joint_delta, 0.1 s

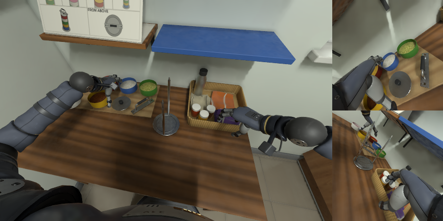R joints 60 80 -76 135 56 -33 24, 427 -195 148, 18 17 -97, 72 65 24, 59, tips 15 10 125, 24 84 126, 7 84 126, -10 40 66, -21 39 60. L joints 27 58 -27 110 40 -66 35, 564 337 119, 12 0 -99, -99 0 -12, 96, tips 15 34 109, 21 -128 109, 4 -128 110, -13 -128 107, -30 -122 87. Torso joints 693. Base. Head 8 52. Camera 125 11 597, 61 9 -79, 14 -99 0

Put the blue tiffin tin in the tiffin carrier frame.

R500500500500501500499500t500500500i500500500m500500500r500500500l500500499 L542457478439494498469500t500496503i500503502m500502501r500504504l501503503 B500500500 E501500
